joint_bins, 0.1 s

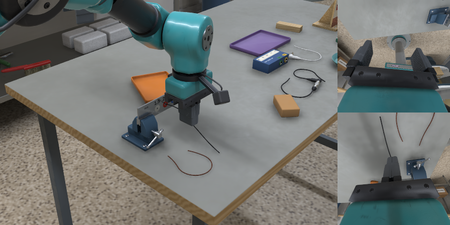R joints -19 61 73 -24 54 107, 745 -35 864, 1 0 -100, -96 -29 -1, 0. L joints -12 27 101 -23 58 26, 604 227 1051, 0 0 -100, 0 -100 0, 94. Camera 330 -703 1352, 41 75 -52, 87 -48 -1

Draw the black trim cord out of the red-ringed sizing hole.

131 127 127 128 129 124 0 128 128 128 128 128 128 255
